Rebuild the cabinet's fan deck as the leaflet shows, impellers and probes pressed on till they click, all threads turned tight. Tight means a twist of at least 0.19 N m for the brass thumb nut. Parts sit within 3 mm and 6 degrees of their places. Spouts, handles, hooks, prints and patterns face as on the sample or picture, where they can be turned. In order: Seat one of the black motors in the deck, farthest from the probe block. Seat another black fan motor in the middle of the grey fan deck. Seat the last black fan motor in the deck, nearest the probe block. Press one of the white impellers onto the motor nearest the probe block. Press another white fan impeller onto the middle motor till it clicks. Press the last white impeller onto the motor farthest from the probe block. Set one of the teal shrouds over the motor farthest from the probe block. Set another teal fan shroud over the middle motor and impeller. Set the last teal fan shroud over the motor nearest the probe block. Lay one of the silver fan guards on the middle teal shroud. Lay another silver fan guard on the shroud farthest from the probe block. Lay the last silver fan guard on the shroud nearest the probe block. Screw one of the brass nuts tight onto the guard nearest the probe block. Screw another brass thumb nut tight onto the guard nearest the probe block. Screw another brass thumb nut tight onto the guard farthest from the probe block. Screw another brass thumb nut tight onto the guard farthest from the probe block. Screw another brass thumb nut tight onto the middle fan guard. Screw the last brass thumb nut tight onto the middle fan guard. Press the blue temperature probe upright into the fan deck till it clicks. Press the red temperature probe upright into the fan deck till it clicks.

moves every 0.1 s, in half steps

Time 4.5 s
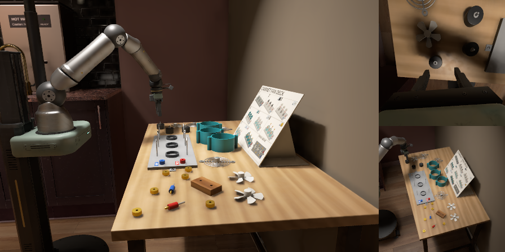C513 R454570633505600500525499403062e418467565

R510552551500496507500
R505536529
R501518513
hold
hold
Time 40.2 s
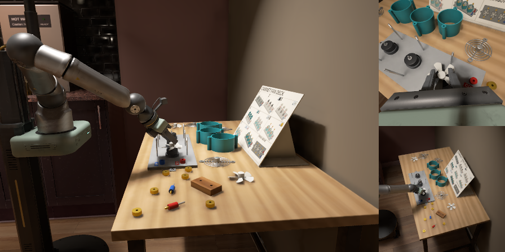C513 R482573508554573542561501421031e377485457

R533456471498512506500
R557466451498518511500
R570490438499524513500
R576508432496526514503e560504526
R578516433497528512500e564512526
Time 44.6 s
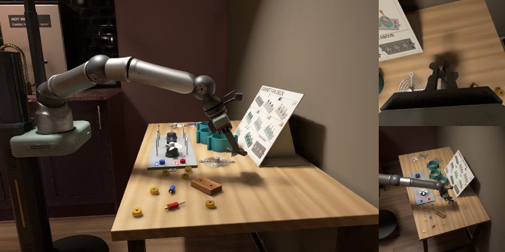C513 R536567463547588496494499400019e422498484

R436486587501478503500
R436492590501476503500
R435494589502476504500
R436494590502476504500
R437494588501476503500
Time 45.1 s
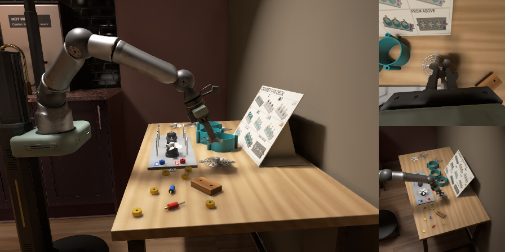C513 R519564487544589507516499401019e409478482

R437492588502476501500
R436492590502476501500
R436492587502476501500e466464505
R436492590502476501500e467468503
R436492587501476498500e470468507
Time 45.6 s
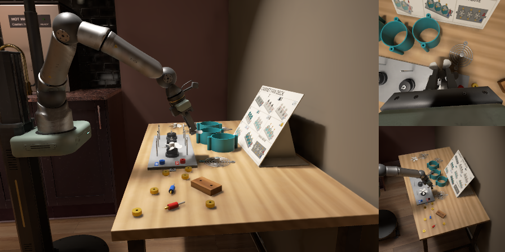C513 R501562511541590517538500407019e399466484

R437492588501476498500
R436496587503476499500
R437500585503478499500
R444520578502480497500
R453546567502482497500
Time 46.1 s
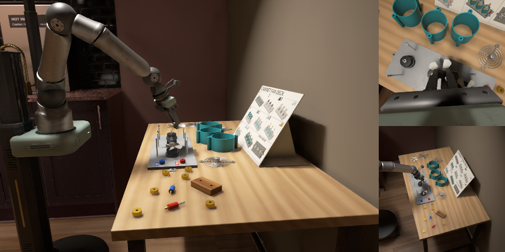C513 R483563535539588526557499418019e394458489

R470554540501488498500
R488546516
R498530503
R501514498
R501504498
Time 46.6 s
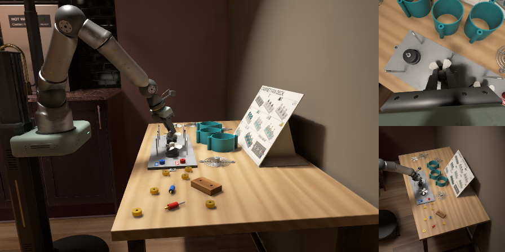C513 R479573540538588529561499421019e399460492

hold
hold
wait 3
R500502500502500501500
R498506499
R498510499
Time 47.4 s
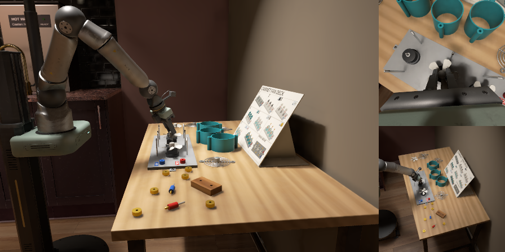C513 R479574540538588529561500421019e399460491

R499510502
R500510500
R500512500
R500512500
hold
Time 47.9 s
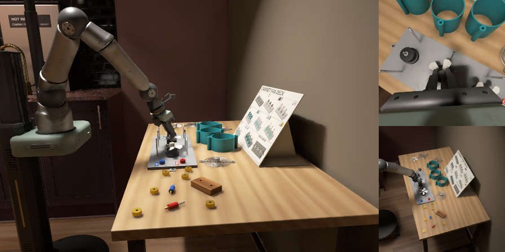C513 R479577540538588529561500421019e401461492

R500502500
hold
hold
R500510500
R500516500
R500524500
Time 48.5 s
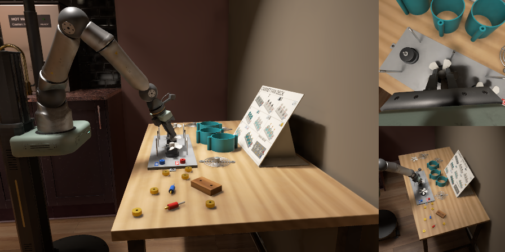C513 R479577540539588529561500421019e401461493

R500530500
R500530500
hold
hold
R500516500
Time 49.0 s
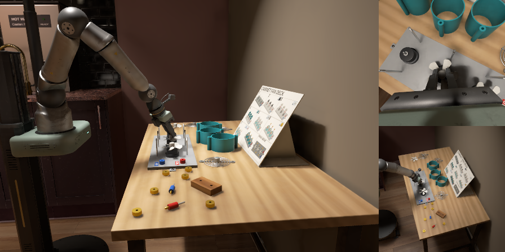C513 R479577540539587530561500421019e401461492

R500504500
R500500500
R500500500499500502512
R500500500499500502500
hold
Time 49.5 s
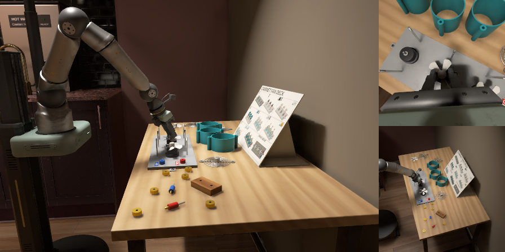C513 R479577540538588529561500421031e401461492

hold
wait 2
R500476504
R500454514499502502500e478486498
R499454547498504506500e494478529
R499468580498508511500e515472566
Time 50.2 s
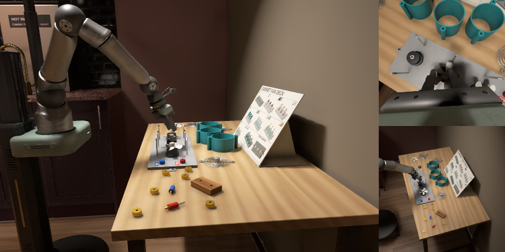C513 R479571543537589528560500420031e399458495

R499488603496510514500e533478587
R498506605494510513500
R499514603494510513500
R497514607494510513503
R498514605494510513500
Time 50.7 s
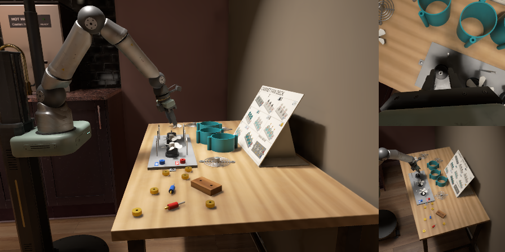C513 R478570573527594520551504414034e409455520

R498514605494510513500
R496512604494510513500e539526569
R496512604494510513500
R498514605494510513500
R498514605493510512500
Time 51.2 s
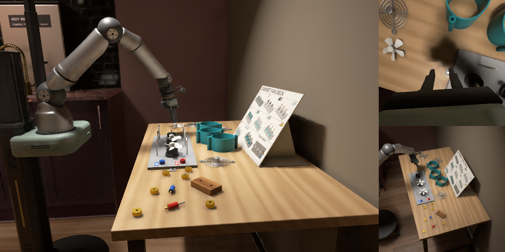C513 R478574603516598513542505409034e420463541

R498514605494510510500
R498512605494510510500
R499512603493510512500
R498514605493510512500e522566582
R497516602494512510500e518572584
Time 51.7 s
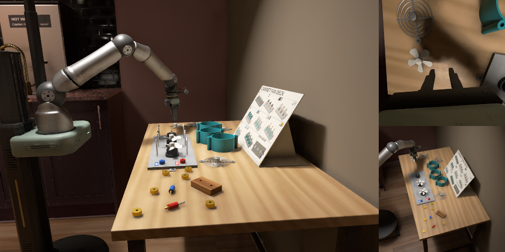C513 R477577632506600504532502405034e426478564

R499516596494510510500e508574585
R497518572496506507500e502560568
R499520542498504503500e501542540
R501512517e501520517
R500504507e501506506
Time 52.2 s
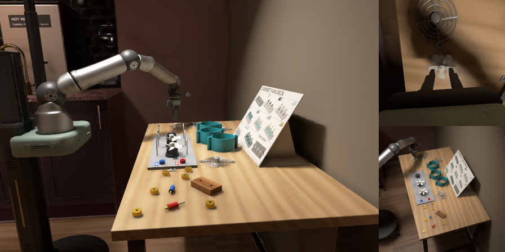C513 R476582648500600500526500404034e427492579

hold
hold
hold
R501516498
R501530498
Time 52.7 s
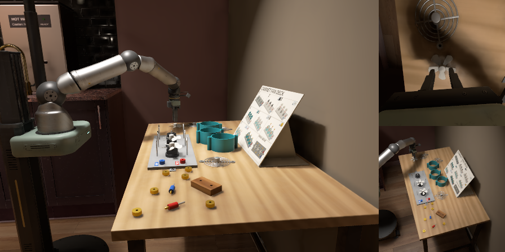C513 R476584648500600500526500404034e427492579

R501534498498500499500
R500526500
R500516500
R501508498
hold
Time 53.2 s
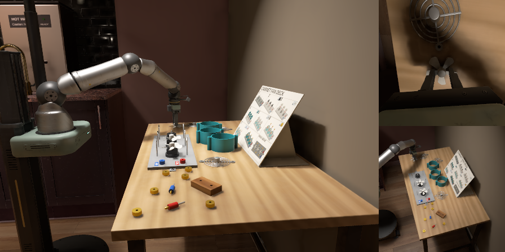C513 R477589648500600500526500404034e428495580

R500502500
R500500500500500500466
hold
hold
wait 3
R501486484
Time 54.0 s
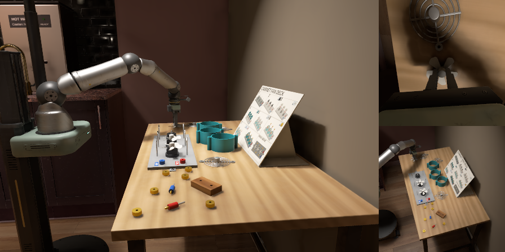C513 R477589648500600500526500404019e428495580

R500472462
R500468432
R498472409
R498472395e500440417
R498474395
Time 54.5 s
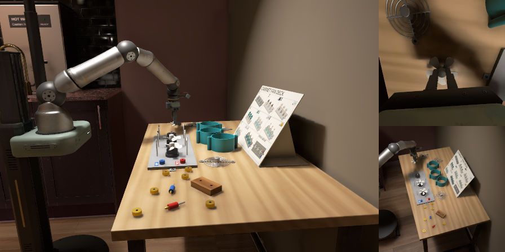C513 R476582628501600500526500404019e428481564

R498476395
R498474395
R499474393
R499476393
R500476394e478466430
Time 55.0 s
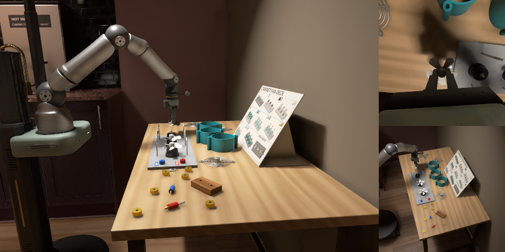C513 R476575599501600500526500404019e423467544

R499476396499500502500e475470430
R499480396e474472436
R498490402
R499506431
R500520462
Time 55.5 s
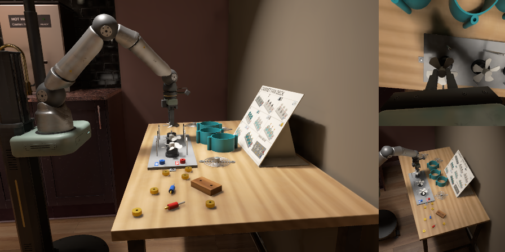C513 R476571573500600500526500404019e417460529

R500518486
R500510496
R500504500
hold
hold
hold
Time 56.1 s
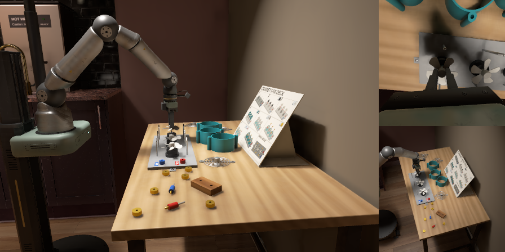C513 R476574571500600500526500404019e417461528

hold
R500502500
R500504500
R500506500
R500508500
R500510500
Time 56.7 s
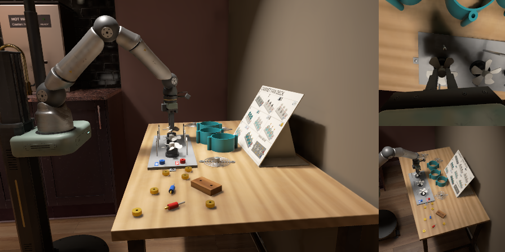C513 R476576571500600500526500404019e418462528

R500512500
R500512500
R500510500
hold
R500500500
hold
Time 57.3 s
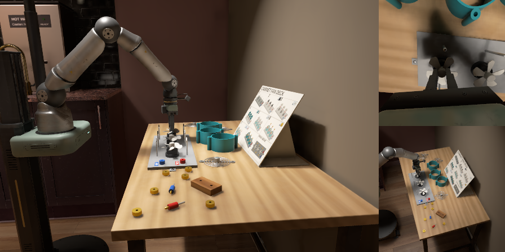C513 R476578571500600500526500404019e419463529

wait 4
R500508500
R499516502
R499524502
R500532500
hold
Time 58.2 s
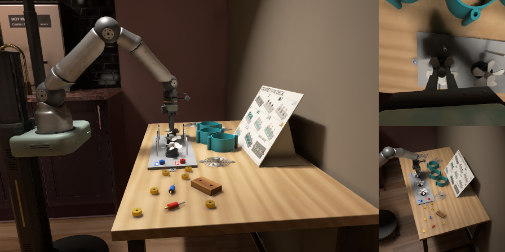C513 R476578571501600499526499404019e419463529

hold
hold
R500516500
R500504500
R500502500
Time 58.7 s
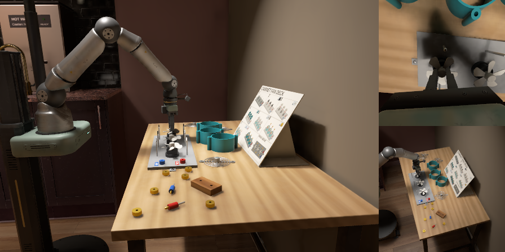C513 R476578571500600499526499404019e419463529

R500500500502500501512
hold
hold
hold
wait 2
R500478500
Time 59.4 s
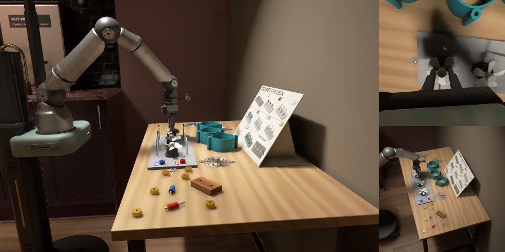C513 R476578571500600500526500404031e419463528

R503456502
R521438508500504500500
R544438516500510500500
R569460525500514500500
R587490531500516500485
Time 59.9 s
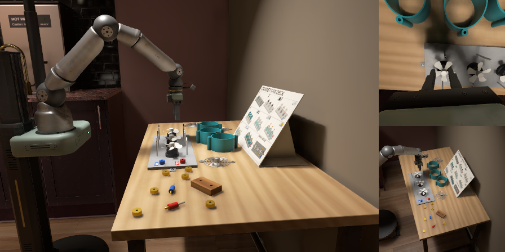C513 R485564574500600500520500402031e419462531

R593512532500516500500e558568532
R593516532500516500500e559578537
R595518534498518499500e556586547
R594520535499518497500
R584518532501516498500
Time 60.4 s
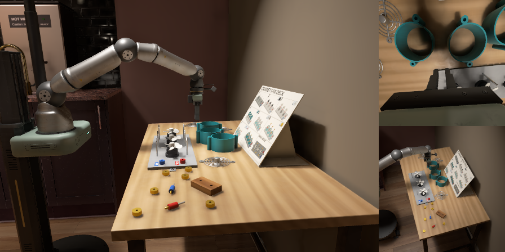C513 R511568584500600500504500400016e434484543

R577518527501514498500
R562520522501512498500
R543522515498508499500
R523516505
R510508504
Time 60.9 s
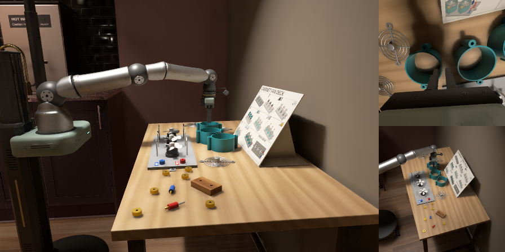C513 R525573589499600500495500400016e440509557

R503500499501500498500
hold
hold
R502502501
R500514500
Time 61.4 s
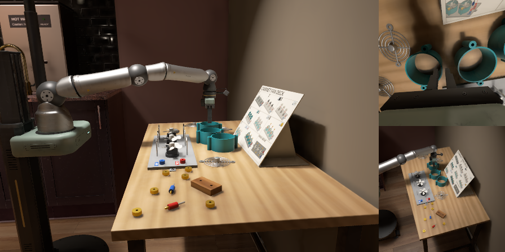C513 R525573589500600500495500400016e441509557

R500528500
R500530500
R499526502
R500516500
R501508498
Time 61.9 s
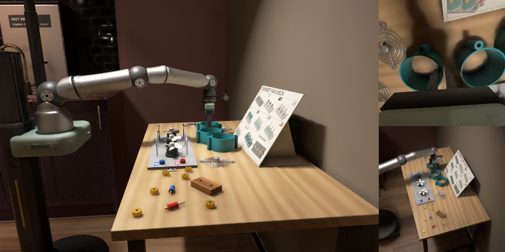C513 R525580589500600500495500400016e441511557

hold
R500500500500500500484
hold
hold
hold
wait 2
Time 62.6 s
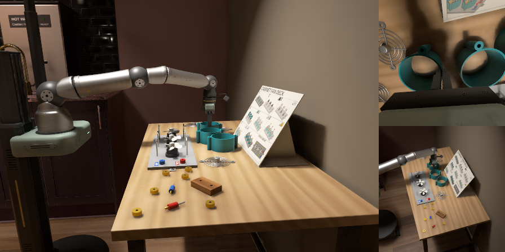C513 R525580589500600500495500400003e441512557

R498478499
R496454500
R493426496
R485414490500498500500
R464418478500494500500
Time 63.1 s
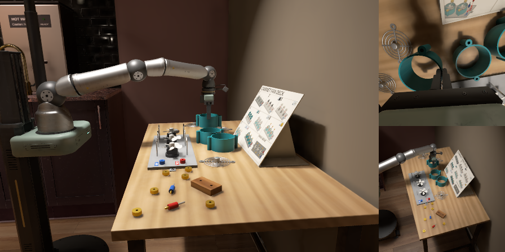C513 R523566588500600500496500400003e439501555

R444434465500490500500
R430454454502486501500e456386420
R420470447502482501500e448398420
R416478445500482500500e442410431
R414478448499484502500
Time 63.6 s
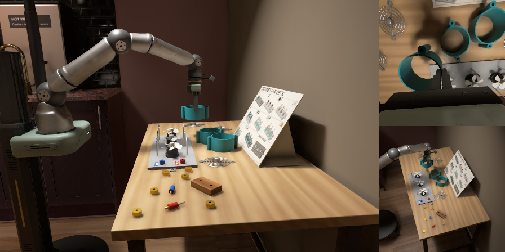C513 R504554575501600500509500400003e426471535

R415480447501482503500
R418482446501482503500
R420496447500484500500
R427514454502486501500
R451528469501490503500
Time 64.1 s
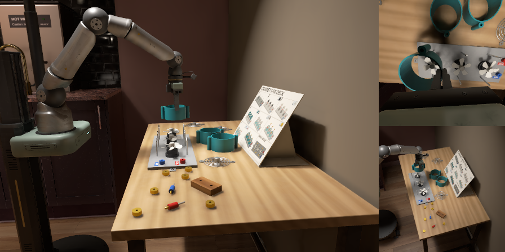C513 R482552561501600500524500403003e409454524

R480532487
R495524497
R498512499
R500502500
hold
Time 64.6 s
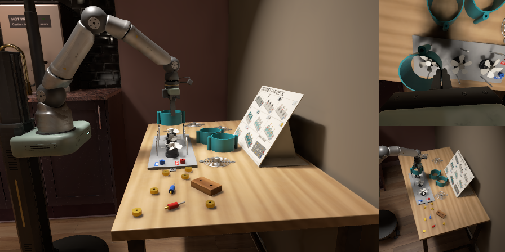C513 R479557559500600500526500404003e409454523

hold
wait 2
R502500501500496500500
R502502501500492500500
R502506501500492500500
R502508501
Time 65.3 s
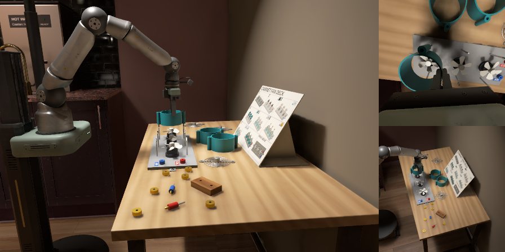C513 R480558559500600500530500405003e409455522

R500510500
R500512500e507506493
R500512500
R500510500
R500510500
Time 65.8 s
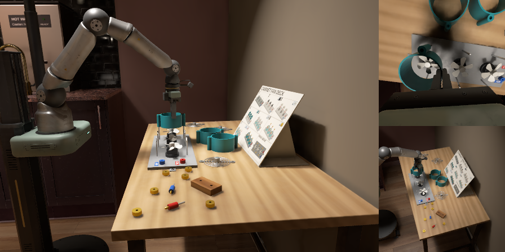C513 R480561559500600500531500405003e411456522

R500510500
R500510500
R500510500
hold
hold
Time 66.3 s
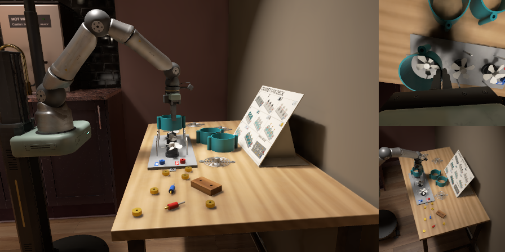C513 R480563559500600500531500405003e412457522

hold
R500516500
R500534500
R500544500
R500544500
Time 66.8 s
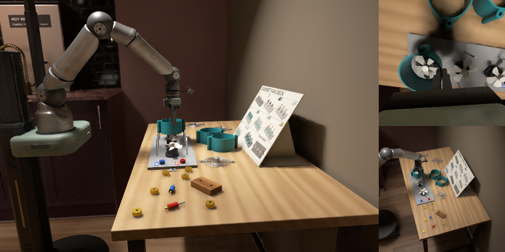C513 R480570559500600500531500405003e415460522

R500540500
R500532500
R500520500
R500510500
hold
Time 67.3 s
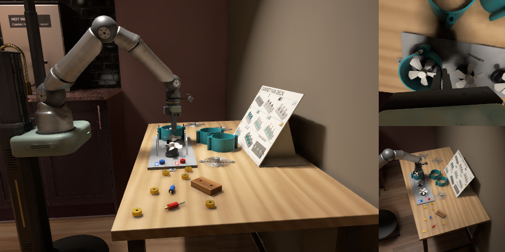C513 R480577559500600500531500405003e418463522

hold
R500500500500500500512
hold
hold
hold
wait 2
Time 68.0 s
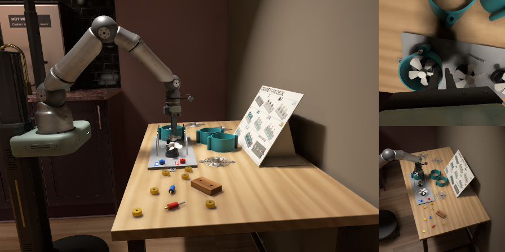C513 R480577559500600500531500405015e418463522

R503480499
R511460497500502500500
R535454494500512500500
R563462490500522500500e517518499
R584480487500528500500
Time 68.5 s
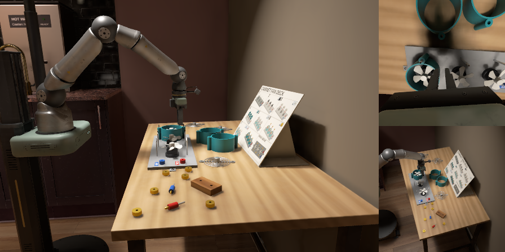C513 R490568557500600500519500402015e418463522

R591498484500530500500
R592508485500530500500
R593510483500530500500
R591514484501530498500
R584516487499528497500
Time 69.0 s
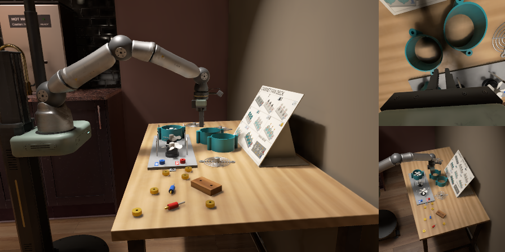C513 R513570553500600501493500400015e432481527

R561516489498520499500
R535518494498510499500
R514510497501504498500
R504504498
hold
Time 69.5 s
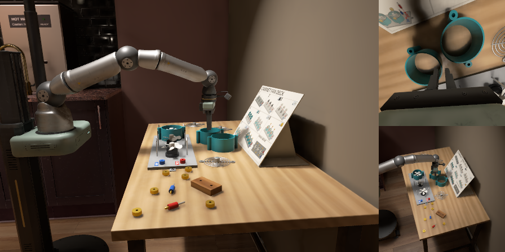C513 R522573551500600500483500401015e437491530

hold
hold
R500514500
R502528501
R502532501498502499500
R500526500
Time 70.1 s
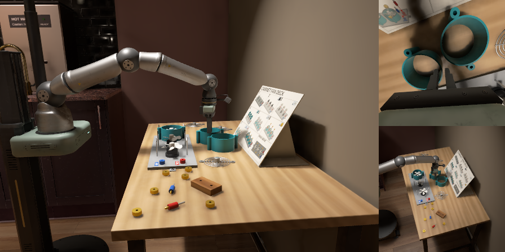C513 R522577551500600500483500401015e438493531

R500516500
R500508500
hold
hold
R500500500500500500485
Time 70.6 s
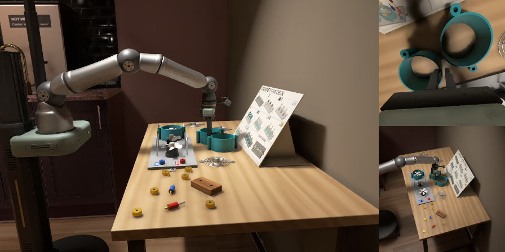C513 R522580551501600500482500402015e438494531

hold
hold
hold
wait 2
R500478500
R500454500e493484493
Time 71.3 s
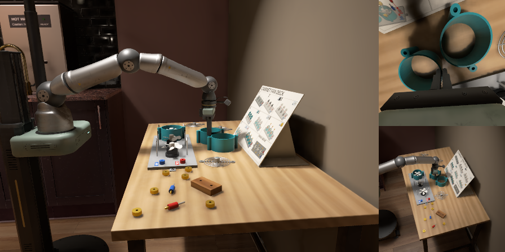C513 R522579551501600499482500402003e438493531

R494426498
R486412491
R462416481502504501500
R439436469502506501500
R424454459500508500500
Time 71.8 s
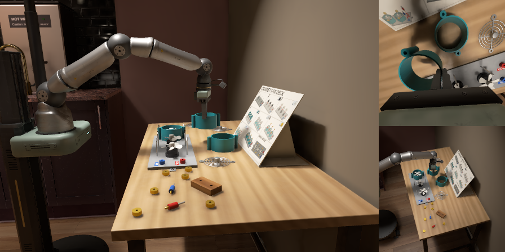C513 R516560549501600500481500402003e429476526

R415468458499508502500
R412476456501508503500
R412478456502508501500
R412480456500508500500e427438473
R412484456500508500500
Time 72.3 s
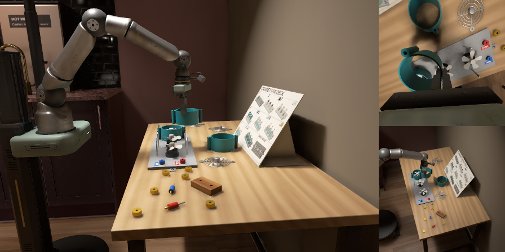C513 R490551536501600500473500404003e409456517

R416498457502508501500
R425514462501508503500
R454528476
R482532491
R495522497500500500500
